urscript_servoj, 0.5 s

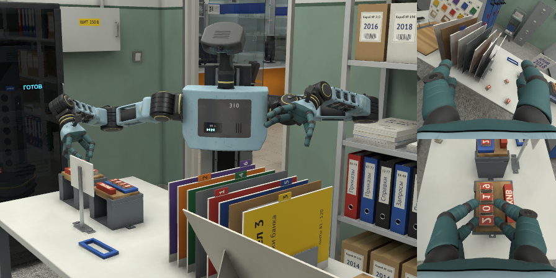R joints 120 128 -101 112 -66 86 -145, 325 -471 144, 49 48 -73, 70 -71 0, 24, tips 19 -20 131, 19 20 131, -19 20 131, -19 -20 131. L joints 59 90 -38 135 -101 41 -42, 495 211 297, 80 -46 -38, -35 -88 33, 112, tips 19 66 131, 19 -66 131, -19 -66 131, -19 66 131. Torso joints 600. Base. Camera 2048 110 596, -97 -8 -21, -9 100 1
servoj([2.1008, 2.2283, -1.7568, 1.9558, -1.1448, 1.4977, -2.5391]) # right
rq_move(200) # right
set_thumb([0.019, -0.020, 0.131]) # right
set_index([0.019, 0.020, 0.131]) # right
set_middle([-0.019, 0.020, 0.131]) # right
set_ring([-0.019, -0.020, 0.131]) # right
servoj([1.0312, 1.5626, -0.6714, 2.3619, -1.7646, 0.7087, -0.7299]) # left
rq_move(0) # left
set_thumb([0.019, 0.066, 0.131]) # left
set_index([0.019, -0.066, 0.131]) # left
set_middle([-0.019, -0.066, 0.131]) # left
set_ring([-0.019, 0.066, 0.131]) # left
set_torso([0.600])
set_base([0.000, 0.000, 0.0000])

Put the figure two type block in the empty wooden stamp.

servoj([2.1170, 2.2521, -1.8091, 1.9624, -1.1736, 1.4736, -2.5640]) # right
set_middle([-0.019, 0.016, 0.130]) # right
set_ring([-0.019, -0.016, 0.130]) # right
set_base([0.000, 0.000, 0.0006])
